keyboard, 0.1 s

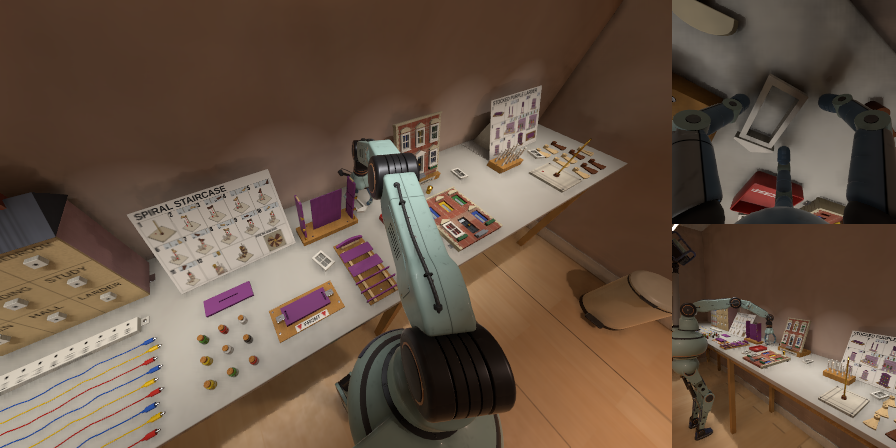R 100 721 735, 0 100 0, 84 0 54, 86, tips 0 -51 147, 44 26 147, -44 25 147. Base. Camera 745, 0 78 63, 100 0 0

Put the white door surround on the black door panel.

> f2
